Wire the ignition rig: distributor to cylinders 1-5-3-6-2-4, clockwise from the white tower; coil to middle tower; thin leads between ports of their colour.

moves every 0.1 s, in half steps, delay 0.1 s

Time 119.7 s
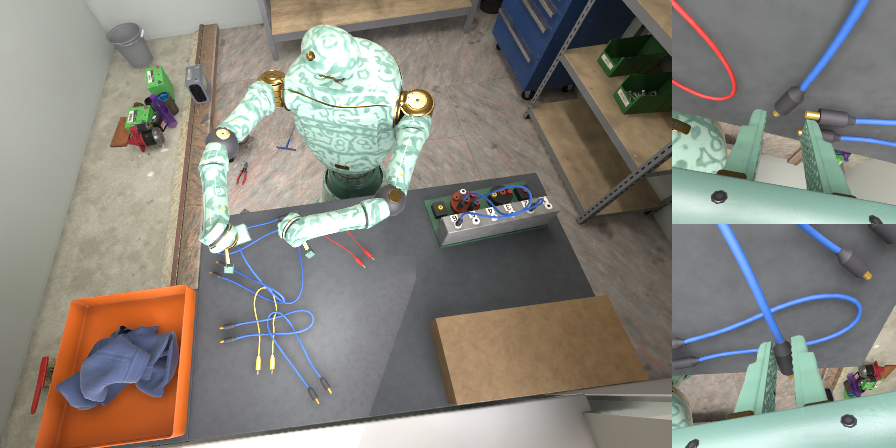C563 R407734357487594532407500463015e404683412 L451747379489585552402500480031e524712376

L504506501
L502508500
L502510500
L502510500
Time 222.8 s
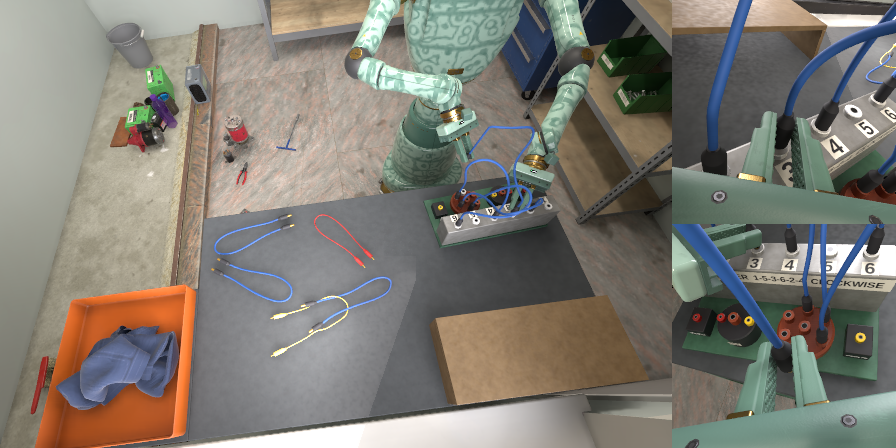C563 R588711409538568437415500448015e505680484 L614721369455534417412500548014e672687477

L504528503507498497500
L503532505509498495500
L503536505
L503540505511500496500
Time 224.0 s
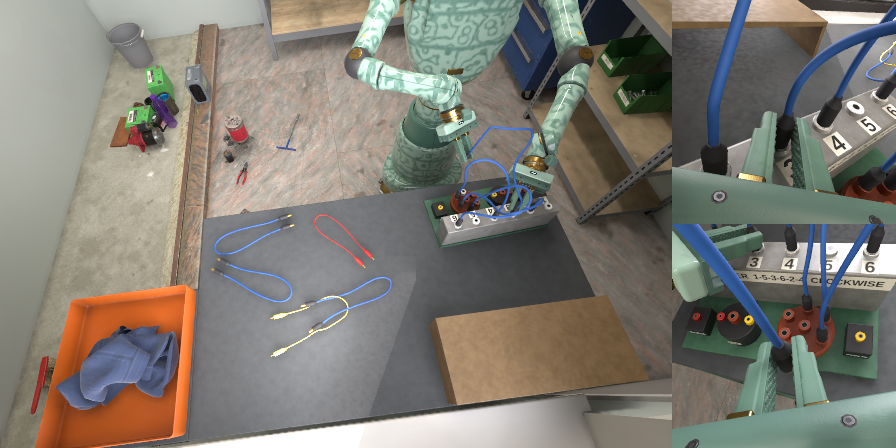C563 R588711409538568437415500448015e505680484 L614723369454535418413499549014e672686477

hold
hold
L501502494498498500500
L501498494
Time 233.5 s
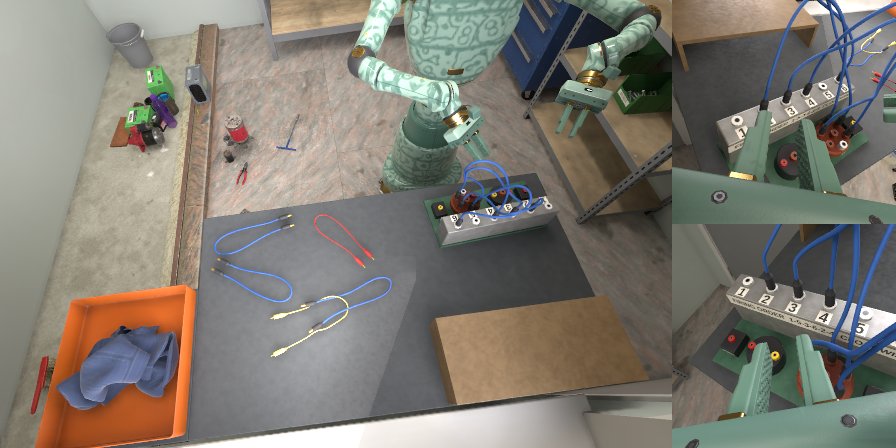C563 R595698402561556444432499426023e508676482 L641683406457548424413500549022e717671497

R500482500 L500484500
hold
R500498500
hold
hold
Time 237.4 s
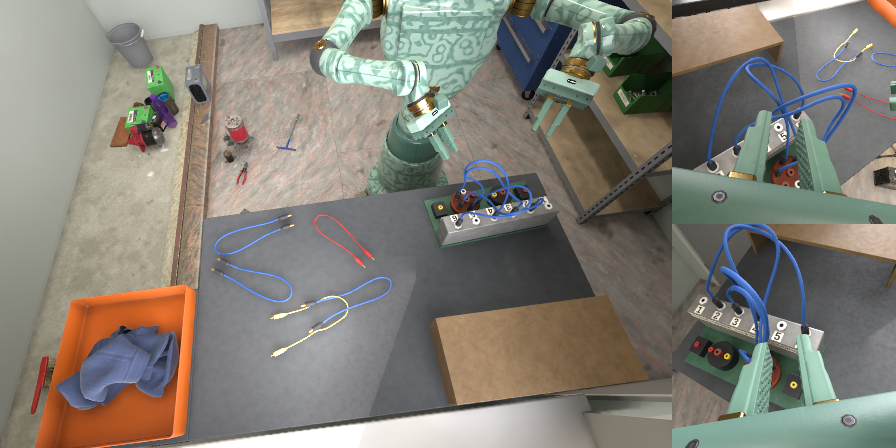C563 R561675386553564444427500431023e479659463 L607660387454558433417500556022e687656464

B522477488
B523477488
B524476489
B525476488
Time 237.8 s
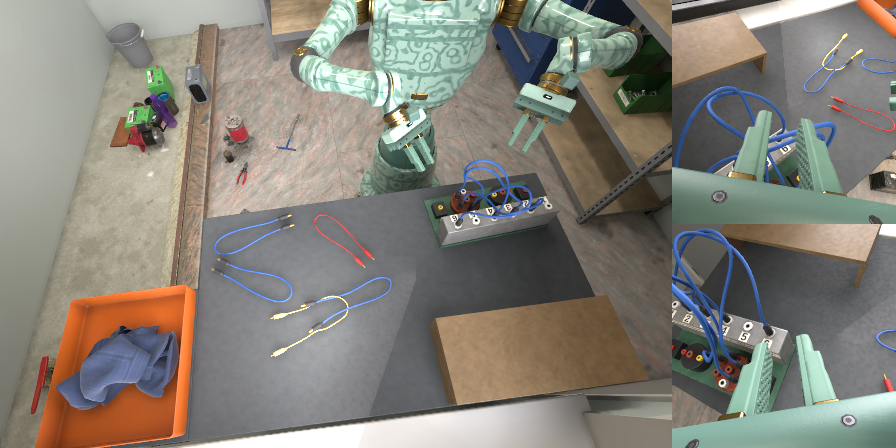C563 R544675378551564443425500434023e466659458 L590660377452558435419500559022e673656451

B525475488
B525475488
B525475487
B526474487
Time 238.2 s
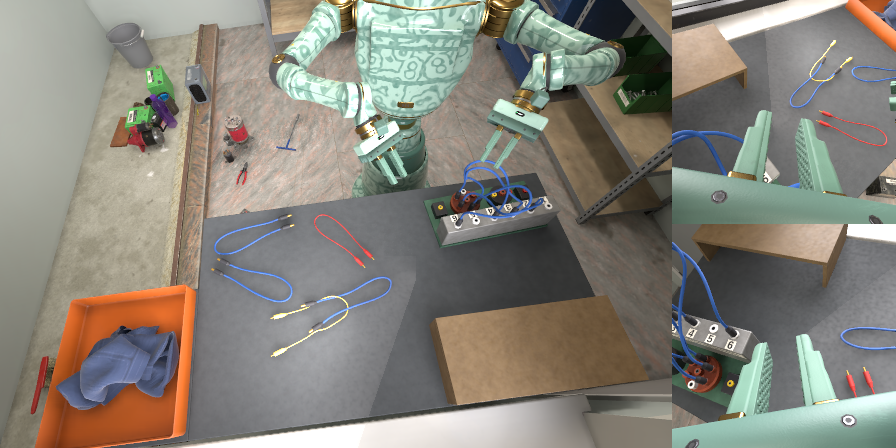C563 R526675369549564441422500437023e451659452 L572660367449558436422500562022e657656438

B526474487
B526474487
B526474487
B527474487
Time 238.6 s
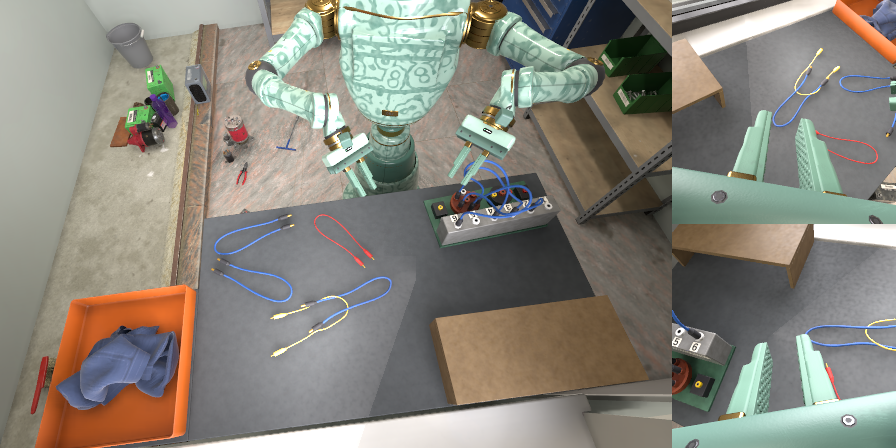C563 R506675361546564439420501440023e434659447 L553660356447558439424500565022e641656424

B526474487
B526475487
B526475488
B525475488
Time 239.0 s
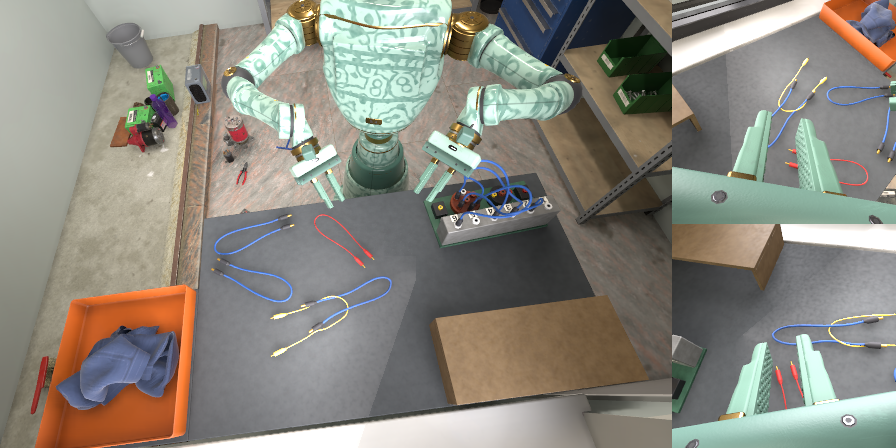C563 R484675352543564437417501444023e414659441 L530660346444558441427500569022e619656408

B525475488
B525475488
B524476488
B523477488
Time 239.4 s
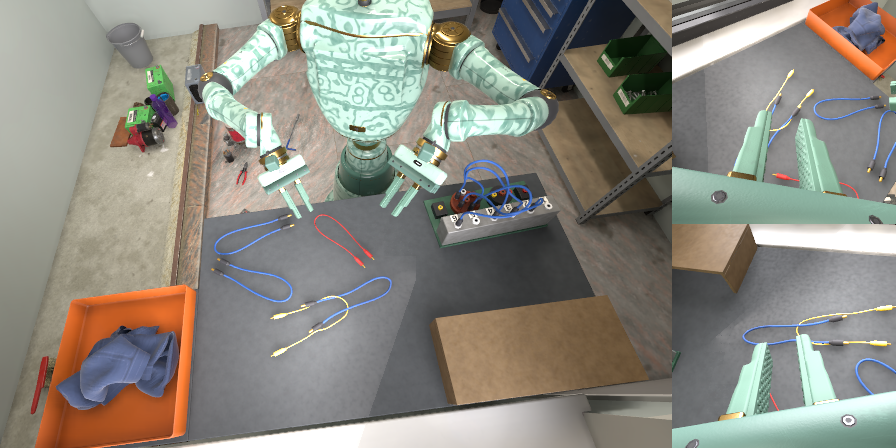C563 R468675347541564436416500446023e402659438 L513660339442558443429500571022e606656399

B523477488
B523478489
B522479490
B520480490
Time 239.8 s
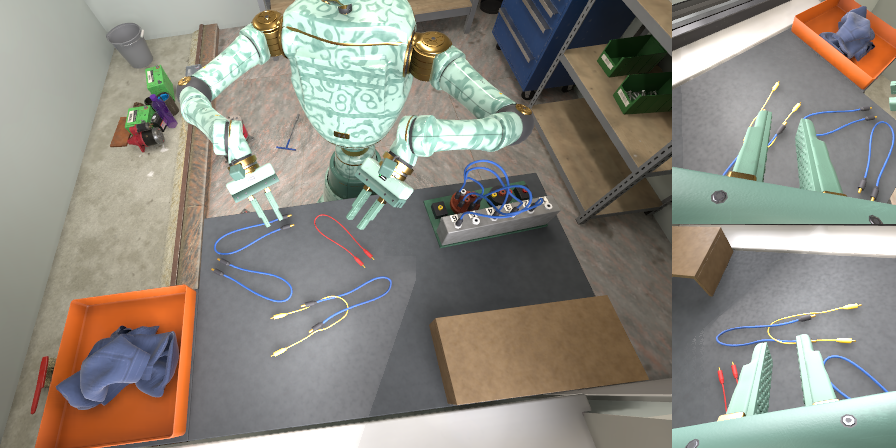C563 R449675342539564434414500450023e388659436 L495660332440558445432500573022e590656389

B520480490
B519481491
B518482491
B517483491
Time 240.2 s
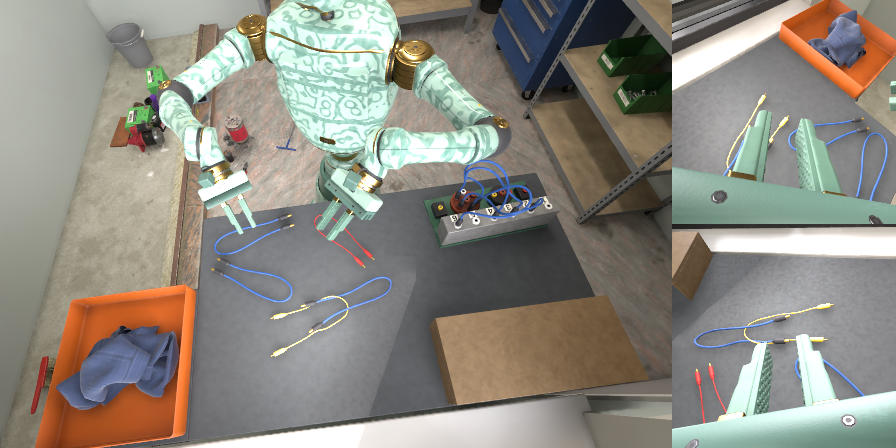C563 R434675338537564433412500452023e375659433 L479660327439558447434500575022e576656381

B516485492
B515486493
B514486493
B512487494
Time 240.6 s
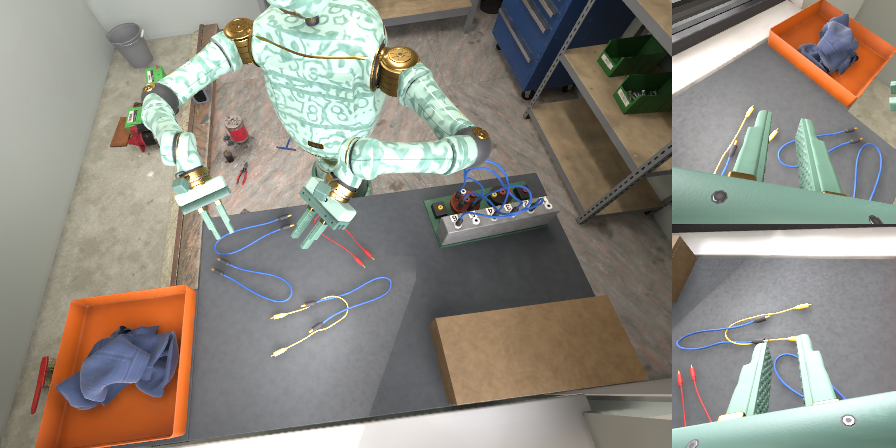C563 R421675335535564432411501454023e365659432 L466660323437558448436500577022e564656374

B511489495
B510490495
B509492495
B508493496
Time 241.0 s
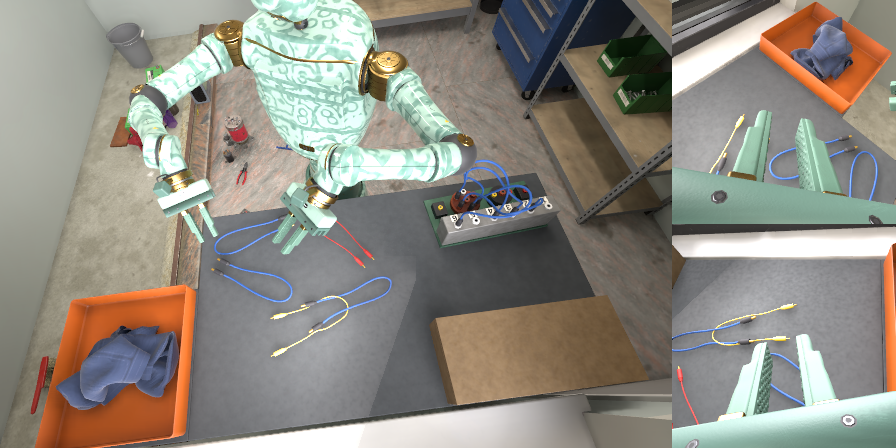C563 R412675333534564431410501456023e357659431 L457660320436558449438500578022e556656370

B506494497
B505495498
B504496498
hold
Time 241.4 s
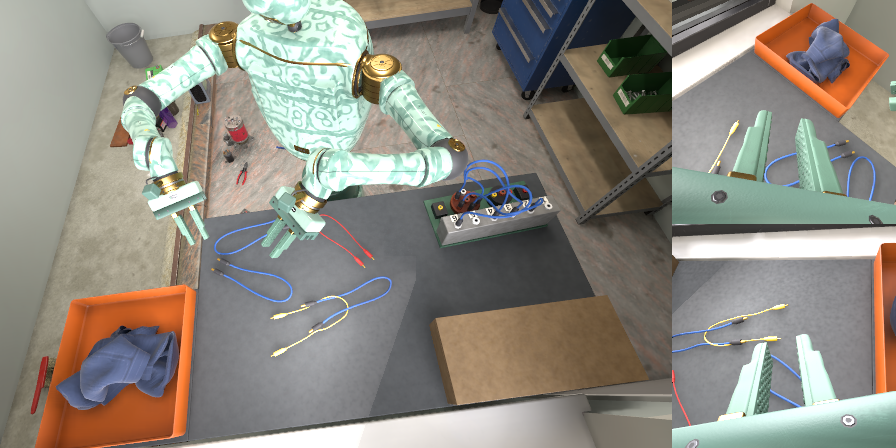C563 R407675332533564431410501457023e353659431 L451660319436558450438500579022e551656368

hold
hold
hold
R500508500e498508498 L500508500e498514498
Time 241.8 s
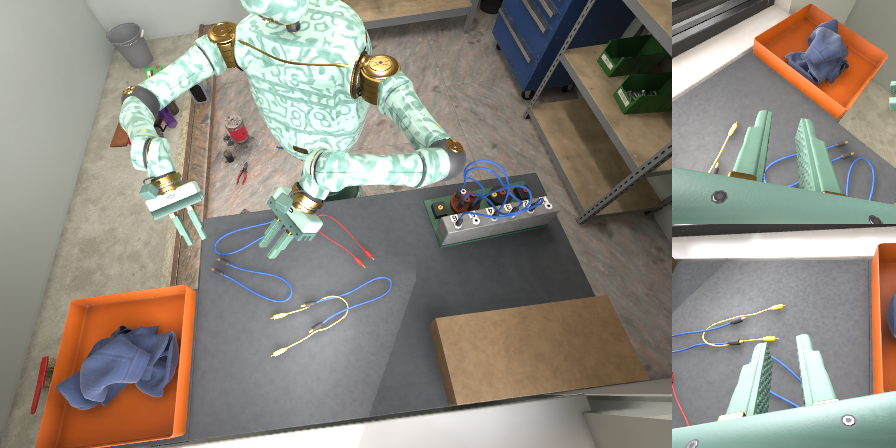C563 R406675332533564431410500457023e352659431 L451660319436558450438500579022e550656367

R498526500e496524497 L498526500e495538493
R498542498e495540495 L498542498e493554491
R500550498e493546495 L498550498e497558491
R502550500e491548494 L500550500e497558491
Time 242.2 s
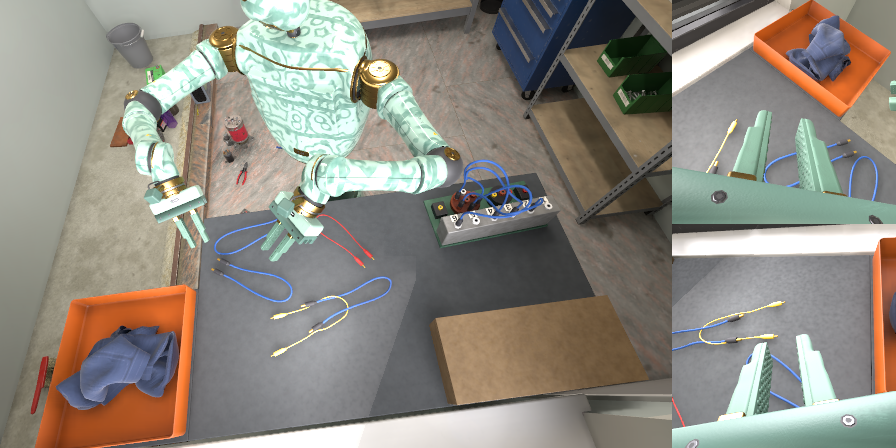C563 R406680331533564431410501457023e352664430 L450666318436558450438500579022e549663366

R500540502e491544494 L500540502500500500500e497552491
R500536502e493542495 L502538502e497548491
R502530502e493536493 L502532502e497542491
R502526502e491536492 L502526502e498540489
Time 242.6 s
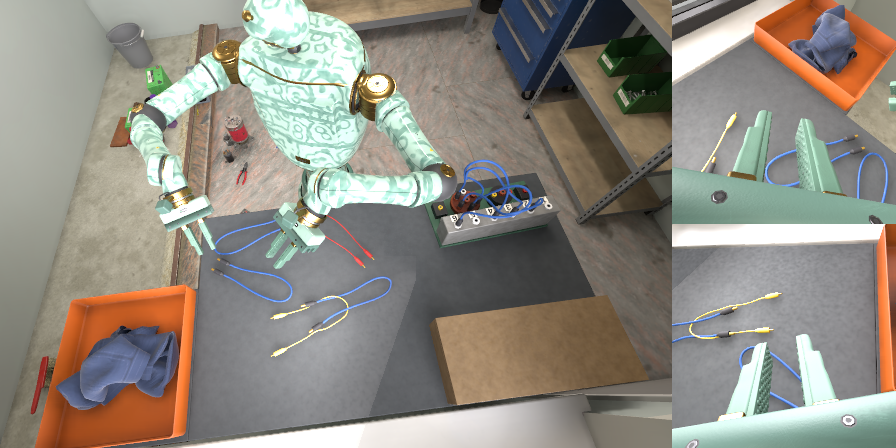C563 R406691331533564431410501457023e350675429 L450676318436558450438499579022e549675364

R502518502e493530493 L499516504e496536489
R502504502 L499504504e497518495
Le500504500
hold
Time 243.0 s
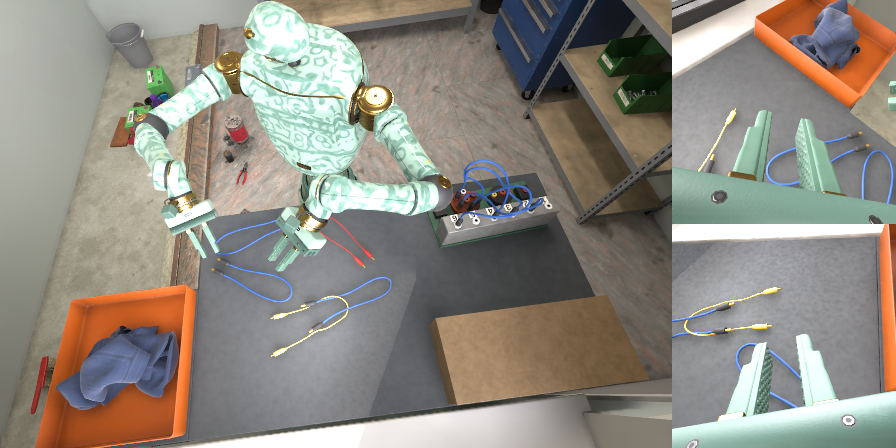C563 R406695331533565431410501457023e348680428 L450680318436558450438499579022e548682362

R500504502
hold
L500500498502496498509
L505498497505488493500
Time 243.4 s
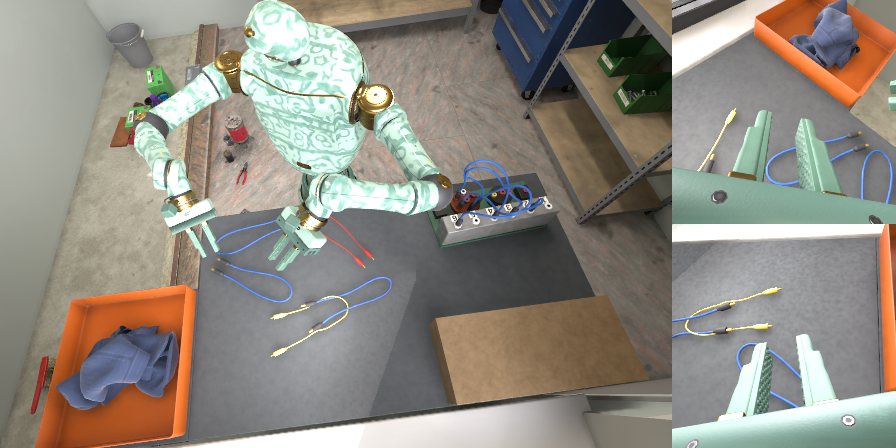C563 R406695332533564431410500457023e348680428 L450680318436559450438499579023e548681362

R500498500498500500500 L507500493511478486500
L508502489520470481500
R496500499498500498500 L508502487524462480500
R496500497496500497500 L511502486528454478500
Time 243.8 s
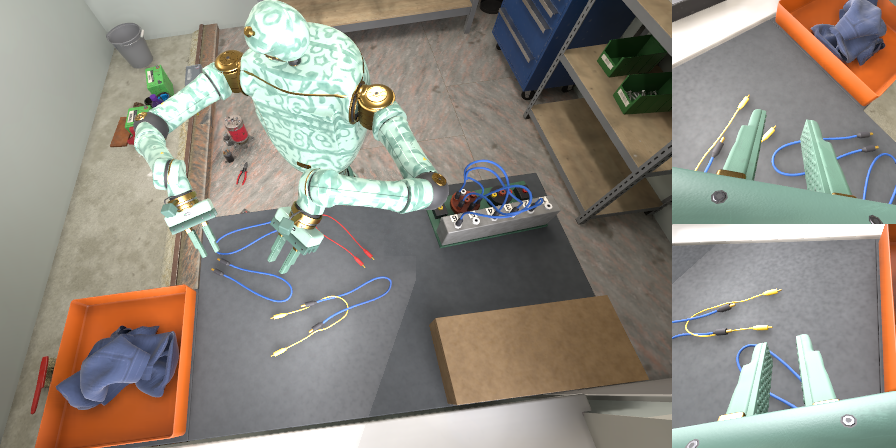C563 R406694331533564431410500457023e348680428 L452680317450568447427499568031e543676360

R498500498 L513502484530452479500
R498502498498500500500 L513504484531450483500
R498502498498500500500 L513506484533450487500
R498502498496500499500 L513508484532450489500
